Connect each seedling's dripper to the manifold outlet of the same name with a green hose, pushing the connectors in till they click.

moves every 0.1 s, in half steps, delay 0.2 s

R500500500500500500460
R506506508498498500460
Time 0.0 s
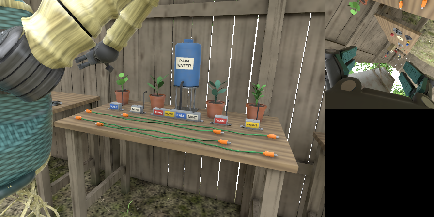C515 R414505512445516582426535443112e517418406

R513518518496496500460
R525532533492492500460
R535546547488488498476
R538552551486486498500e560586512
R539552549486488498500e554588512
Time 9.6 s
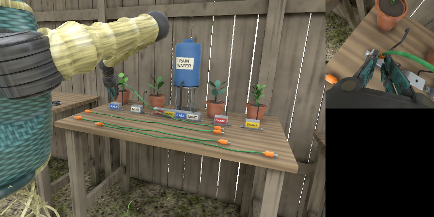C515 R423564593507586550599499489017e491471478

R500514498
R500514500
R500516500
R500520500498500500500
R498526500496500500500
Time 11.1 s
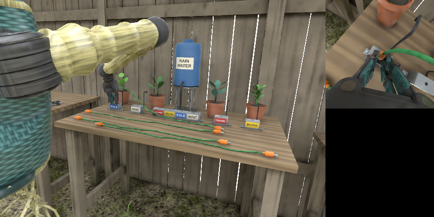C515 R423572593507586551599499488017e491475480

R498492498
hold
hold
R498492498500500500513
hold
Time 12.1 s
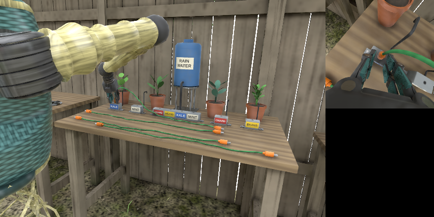C515 R423571593507586550599499488030e491474479

R493426456e519446471
R506420446500498498500e527436459
R530426439498492494500e540438447
R556442438498486486500e548444439
R578460438499480480500e550452435
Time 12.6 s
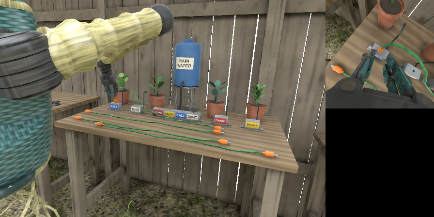C515 R423554582507586551599498490030e498460469

R590474443497478474500e550456433
R598484445495476470500e544458435
R600490447495478468500e536460439
R600492449493480468500e530462443
R602494451491482466525e522462447
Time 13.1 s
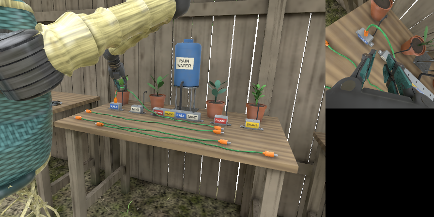C515 R446545566516584552597476509030e511448452

R601496453489484466500e515464452
R599500453485486466500e509466458
R599498455481490465500e503466466
R601500455477492467500e501470472
R599500457475494469500e497472478
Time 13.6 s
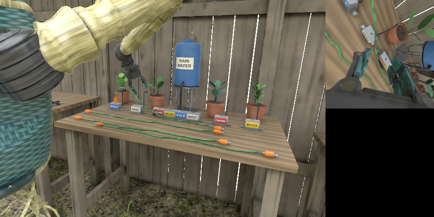C515 R473544553534581547582450528055e515439439

R601500459471498471500e495476482
R599502459469500473500e494482488
R599502459467500477500e494486492
R599504459465500479500e496490494
R599506459465500481500e498496500
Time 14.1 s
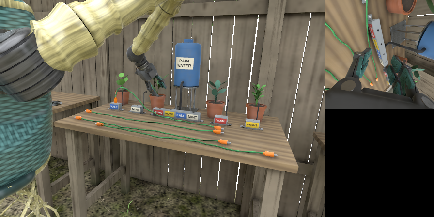C515 R500544541553580529566440545055e515433433

R599508459464502483500e498500504
R599508461462502485500e498504508
R599510461460502485500e500510512
R597514461460502487500e502516514
R597520461462500489500e503522518
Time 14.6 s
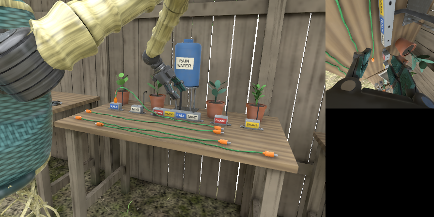C515 R526546530565576503557449564055e515433433

R597524463462500491500e503526520
R597528463460500491500e505532526
R591536465460500491500e505540532
R589546467460498493500e505548536
R579554472462498493500e503556542
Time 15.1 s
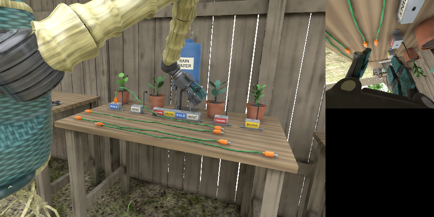C515 R553552519571566476554471579055e517441438

R565560478464498495500e501562546
R544560485468498495500e497560546
R524552493474498497500e495554542
R510538498482498497500e495540530
R504526500e495524518
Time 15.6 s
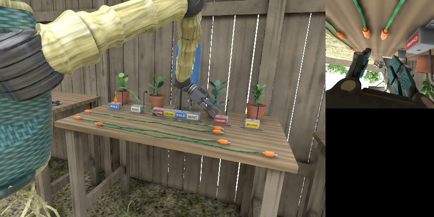C515 R570567513574553458552496586055e517456449

R500514500
hold
hold
hold
R498514502500500500475
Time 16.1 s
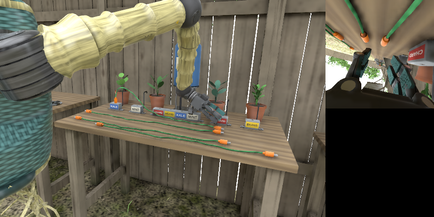C515 R571572513575550456551500586055e517459452

R496528502
R494536502
R494534504e502524510
R494528502e504524508
R498522500
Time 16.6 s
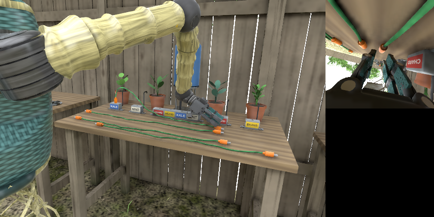C515 R570579513575550456551500586030e517464454

R500512500
R500506500
hold
R498504500500500500470
hold
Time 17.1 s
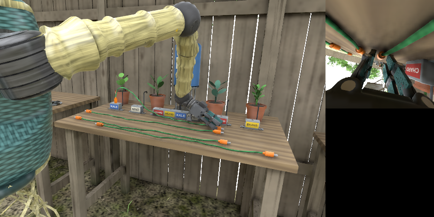C515 R570582513575550456551500586030e517467455

hold
hold
hold
hold
hold
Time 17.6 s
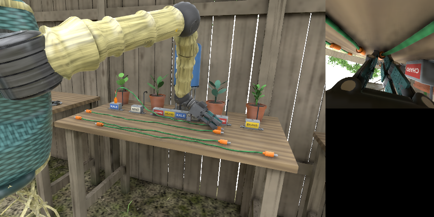C515 R570582513575549455551500586017e517467455

hold
R502492500502500500500
R500480500506502500500
R498464500514504502500
R496452500522508503500e517460460
R496444500530510505500e522452449
R496442500534512505500e522448443
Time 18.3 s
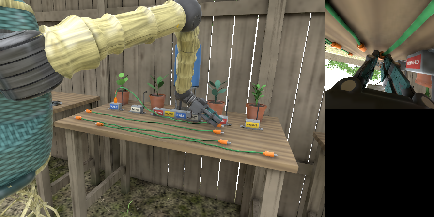C515 R569575513573554458554492584017e518460450

R492440504536512505500e522450439
R488442506536512507500e520456439
R486444510536512509500e518460441
R484446514536512509500e516464442
R479448517536512509500e516468446
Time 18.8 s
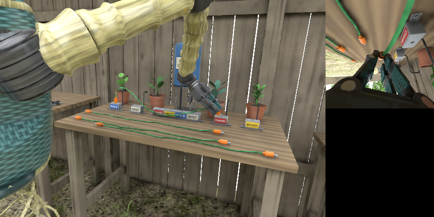C515 R567560515565570472564469571017e524447434

R475452521536512511500e515476450
R471458525534512511500e513482454
R469464529534512511500
R465468533534512513500
R461474535534512515500
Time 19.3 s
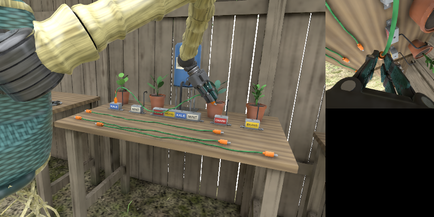C515 R560547521556582490574455550017e527441422

R459482537534512515500e515504474
R461486539534514517500e517510476
R459492541531514519500e515512482
R457496543531516519500e512512490
R457500541529516519500e512516494
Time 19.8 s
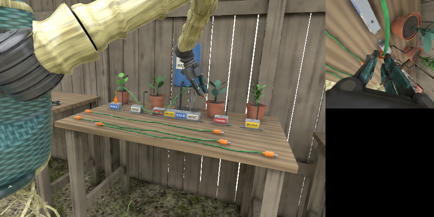C515 R549543531543590510586456526017e530441416

R457504541527516519500e510516496
R457508541527518521500e510520500
R455512543527520521500e510522504
R457520541525522521500
R459530539523522521500
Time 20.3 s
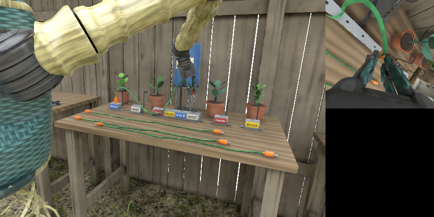C515 R538544543530591528595469499017e532446416

R465538535523522521500
R471546527523522521500e514534508
R479548517521522521500e516536502
R486548512519522519500e514532500
R490540506516520514500e512526498
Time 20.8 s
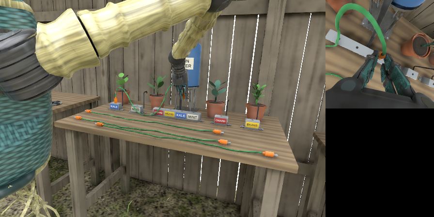C515 R529555551520589541596490474017e535453419

R494530502512516510500e510520498
R498518502e506512498
R500508500
R500504500
hold
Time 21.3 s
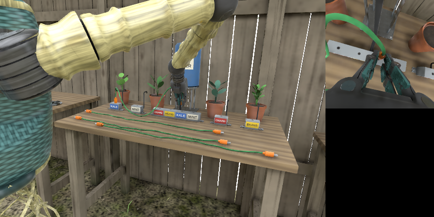C515 R528562552519587547593500463017e537458419

hold
hold
hold
hold
hold
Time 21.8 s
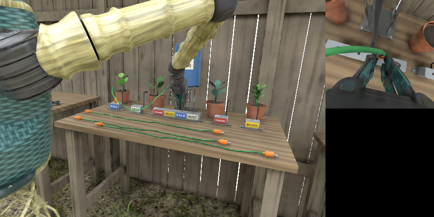C515 R528562552519587546593500463017e537458419

hold
hold
hold
hold
R498506498502500500500
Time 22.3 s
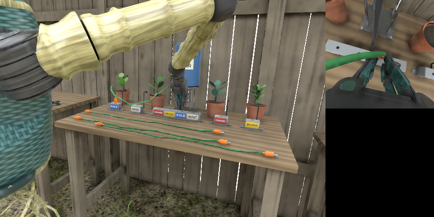C515 R528562552519587546593500463017e537458419

R498514496
R498520496502500500500
R498518496
R498516498
R498514500
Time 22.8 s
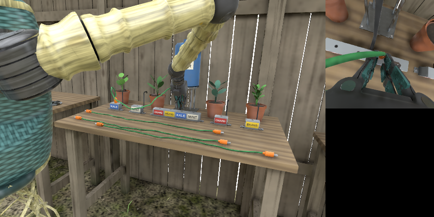C515 R527566551519586548593500463017e537459420

R498514500
R500516500
R500520500
R500528502498500502500e502518510
R500536502494500502500e502524514
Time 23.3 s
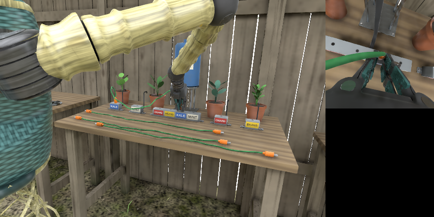C515 R527569551519585548593500463017e537461421

R500538502494500502500
R500544502492500504500
R500548502
R500548502
hold
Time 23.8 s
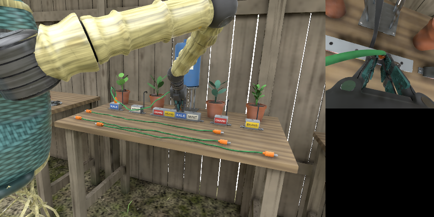C515 R527571551519586548593500463017e537462422

R500526500494500504500
R500514500
R498502500496500502500
R498492498500500500500
hold
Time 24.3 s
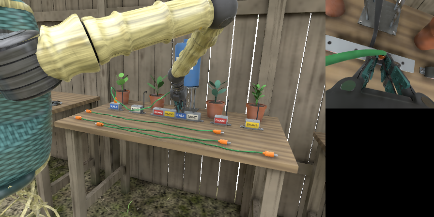C515 R527572551519586548593501463017e537462421

R498490500
hold
hold
R498490498502500500513
hold
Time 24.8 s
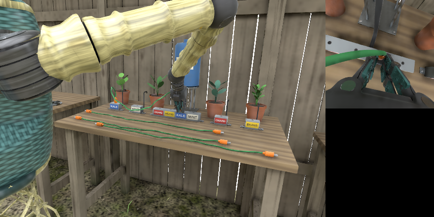C515 R527572551518586547593501463017e537462421

R498496498
hold
R498494496
R492474484e503486482
R487448470e505472464
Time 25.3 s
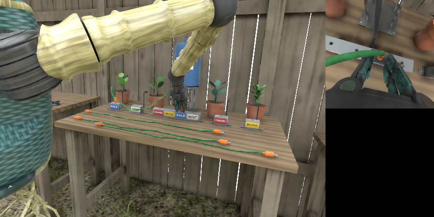C515 R527570551518586548593501463031e537461420

R483426459e503458450
R483424455496498498500e500454448
R489436462494494494500e497460458
R495448468490486492500e493462468
R501450466484480488500e491462472
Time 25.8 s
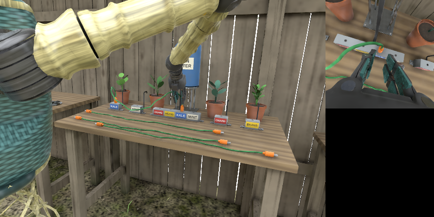C515 R524553541519586547594498465030e538451409

R505452460480476483500e489464476
R511454460479476479500e489466476
R519460459479476479500
R525466459477476479500
R531470457477476477525
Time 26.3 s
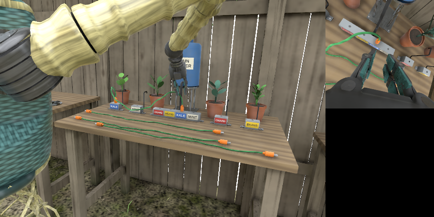C515 R526541531524590537597479487030e535441401

R535476457477478477500
R539482459475478479500e492480486
R543488461473480479500e494486492
R547494461473482479500e492486498
R547496463473482479500e490484502
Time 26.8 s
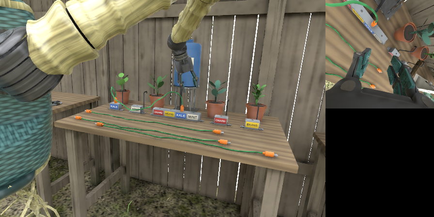C515 R536535519535591523591461514056e533435396

R547500465473482479500e488484508
R547504467471482479500e488486514
R547510469469484479500e487490520
R547514471469486481500e489494526
R545522471468486483500
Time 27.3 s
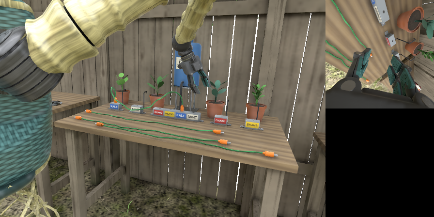C515 R549535510549587507578453540055e530432398

R539528475468486483500
R535534477466486483500
R533538481466486485500e489510550
R526544485466486485500e490516554
R522550487466488487500e488520564
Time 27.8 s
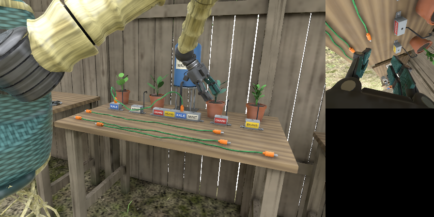C515 R560543503562578489564458564055e527432408

R518552491466488487500e486522568
R514554494466486487500e486526570
R508556496464486489500e484530572
R508556498464488491500e482536571
R504554500466488491500e480538569
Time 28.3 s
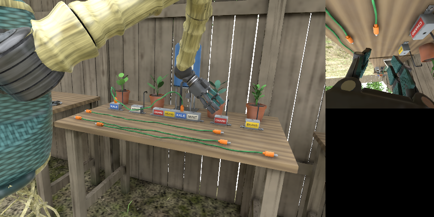C515 R565558500572564474551476583055e524439426

R502550502468486493500e480536563
R500540504472488493500e482534555
R500532502478490495500
R500522502486494498500
R500512500494498498500
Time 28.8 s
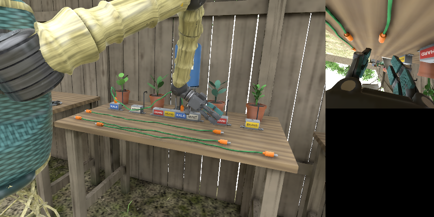C515 R566570501579551467540498591055e519448442

R498506500
R498502500
hold
hold
R498512496500500500475
R498526494
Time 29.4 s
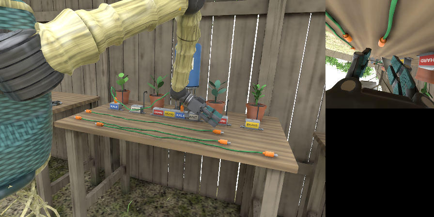C515 R566572501580550466539500592055e518450444

R498534494e506524510
R498532496e508524508
R496528496e506522508
R498520498
R500512500
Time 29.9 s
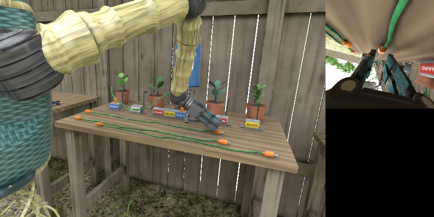C515 R565579499580550466540500592030e520455446

R500506502
R498504500
R498502500
hold
R500502500500500500470
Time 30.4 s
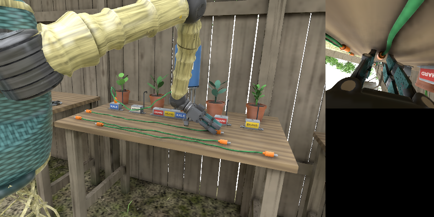C515 R565582499580550466539500592030e519456447

hold
hold
hold
hold
hold
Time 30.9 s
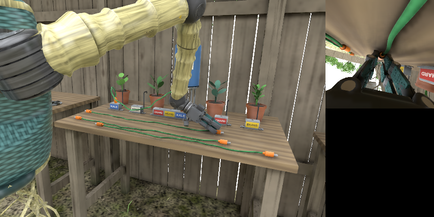C515 R565582499580549466539500592017e519456447

R500494500502502500500
R500482500506502500500
R500470500514504500500
R500460498522506501500e515466454
R504454496530506503500e522460439
R508452496536508503500e524458431
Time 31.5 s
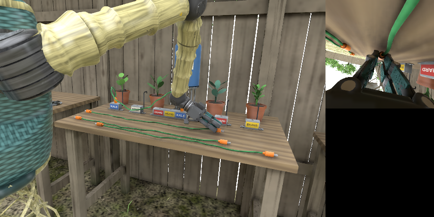C515 R565577499579552468542493591017e521451442

R510450500538508503500e524460429
R512450500538508505500e524464425
R516452500538508505500e524470421
R520456503538506507500
R526460505538506509500
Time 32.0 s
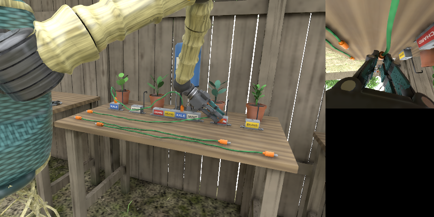C515 R568564499575563482549465580017e527441422

R528460507538506509500
R530464509538506509500
R534468509538506511500e532510421
R540474511536506515500e534520421
R544478513536506517500e530524427
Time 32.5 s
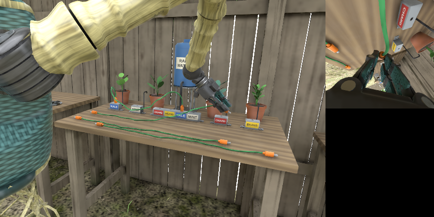C515 R575554501569572501557444561017e534440401

R544482513536508517500e528528435
R544484515533508519500e526532441
R546488515531508521500e525536451
R546494517531510523500e523538459
R548496517529512523500e521540467
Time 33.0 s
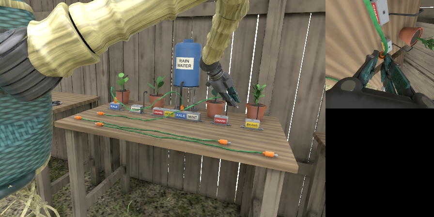C515 R587549504557579521571439537017e541448385

R546498517527514525500
R546500517525516527500
R546500517523516527500
R546504517521518527500
R544506517519518527500
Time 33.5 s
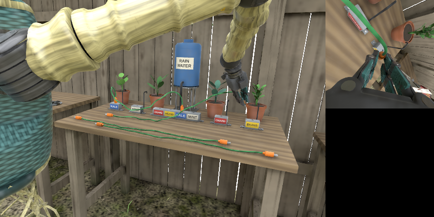C515 R600548509542584536587452512017e546458380

R541512519517520529500e514544512
R539516519515522528500e513548518
R538524517513524526500e511546522
R532532515513526524500e509544520
R522534511513526522500e508536516
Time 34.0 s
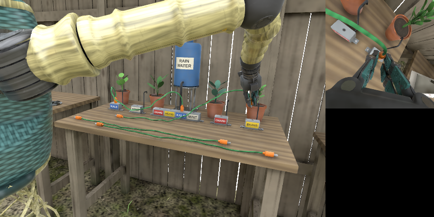C515 R612552514526587542596477488017e550470384

R512534508511526522500
R504528504507520518500
R500522502506516512500
R498514500504508506500
R498506500
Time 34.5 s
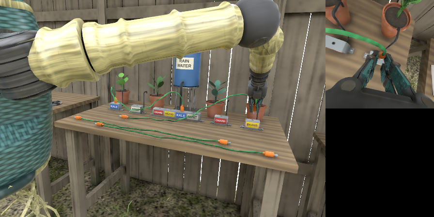C515 R617561516519587546594498465017e551477387

R498502500500500500500
hold
hold
hold
hold
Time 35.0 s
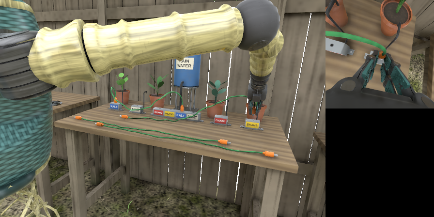C515 R617562516519587546593500463017e551477388

hold
R498496502
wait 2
R498498500
hold
R498500500
R498506498
R498514498502500500500
